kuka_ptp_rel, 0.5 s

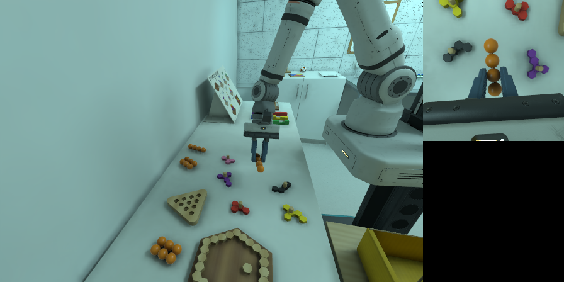R joints -8 30 132 64 24 32, 456 138 88, 6 38 -92, 99 8 10, 22. Torso joints 535. Camera 526 703 476, 14 -86 -49, -99 -13 -5

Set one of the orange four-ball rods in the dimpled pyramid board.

PTP_REL {A1 -5.69, A2 1.95, A3 -6.58, A4 -6.63, A5 -4.16, A6 -37.07}
GRIP(13.8)
